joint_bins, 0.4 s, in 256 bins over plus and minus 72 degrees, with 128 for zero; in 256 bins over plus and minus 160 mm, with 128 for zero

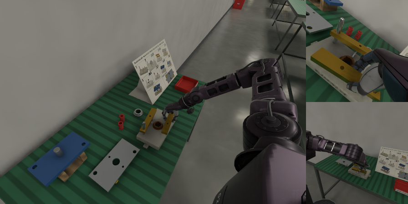R joints 66 97 -108 107 95 -12 -1, 346 -399 878, -1 20 -98, 100 7 0, 25, tips 12 19 104, 20 56 106, 6 57 105, -9 36 47, -18 35 42. Torso joints 715. Base. Camera 231 114 1493, 28 -67 -69, -90 -43 5

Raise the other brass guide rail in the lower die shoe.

128 128 128 128 128 128 128 141 127 113 129 128 139 128 128 139 129 128 127 130 128 127 130 128 128 128 128
